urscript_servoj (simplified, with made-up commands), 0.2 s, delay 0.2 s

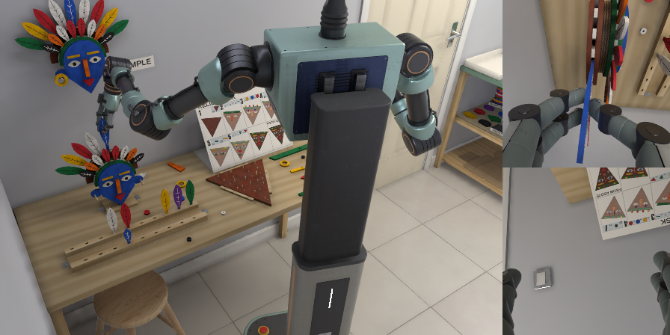R joints -1 23 135 25 -77 -76, 527 -238 1225, 77 19 -60, -15 98 12, 126, tips 0 -75 146, 12 74 147, -12 74 147. L joints 24 46 72 21 -98 2, 482 641 1108, -4 35 -94, -95 -31 -7, 0, tips 0 9 144, 12 -6 146, -12 -7 146. Torso joints 930. Base. Camera -1028 451 1979, 79 -18 -58, -22 -98 1
right: servoj([-0.0106, 0.3965, 2.3570, 0.4290, -1.3526, -1.3266])
right: rq_move(0)
right: set_thumb([0.000, -0.075, 0.146])
right: set_index([0.012, 0.074, 0.147])
right: set_middle([-0.012, 0.074, 0.147])
left: servoj([0.4210, 0.8048, 1.2587, 0.3750, -1.7157, 0.0432])
left: rq_move(255)
left: set_thumb([0.000, 0.009, 0.144])
left: set_index([0.012, -0.006, 0.146])
left: set_middle([-0.012, -0.007, 0.146])
set_torso([0.930])
set_base([0.000, 0.000, 0.0000])

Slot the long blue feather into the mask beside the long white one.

left: servoj([0.4160, 0.7971, 1.2489, 0.3692, -1.7012, 0.0437])
left: set_thumb([0.000, -0.010, 0.134])
left: set_index([0.012, 0.010, 0.138])
left: set_middle([-0.012, 0.009, 0.139])
set_base([0.000, 0.000, -0.0002])
